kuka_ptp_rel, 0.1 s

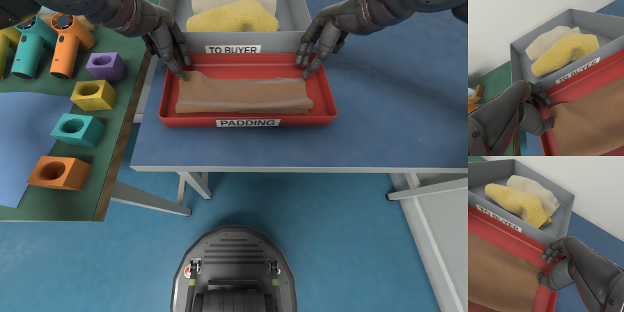R joints 126 51 -86 111 -101 75 -114, 585 -159 826, -7 21 -98, 100 1 -7, 26, tips 15 26 124, 24 68 125, 6 67 125, -10 40 66, -21 39 60. L joints 130 45 -92 111 78 -73 75, 583 115 826, -6 -21 -97, -100 -1 7, 26, tips 15 -26 124, 24 -67 125, 7 -67 125, -10 -40 66, -21 -39 60. Torso joints 66. Base. Head 0 45. Camera 257 0 1085, 39 0 -92, 0 -100 0

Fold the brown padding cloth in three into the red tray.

R: PTP_REL {A1 0.40, A2 0.32, A3 0.23, A4 0.41, A5 -0.29, A6 0.03, A7 0.01}
R: GRIP(25.9)
L: PTP_REL {A1 0.30, A2 0.36, A3 0.33, A4 0.52, A5 -0.43, A6 -0.12, A7 0.17}
L: GRIP(26.1)
